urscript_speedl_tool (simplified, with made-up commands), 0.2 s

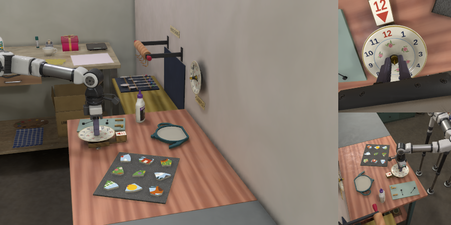R -287 688 1406, -1 100 -1, 24 -1 -97, 17. Base. Camera 744, 0 39 92, 100 -1 0

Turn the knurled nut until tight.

speedl(in_tool([0.000, 0.005, 0.000, 0.00, 0.00, 1.98]), a=5)
rq_move(222)
set_base([0.000, 0.000, 0.00])
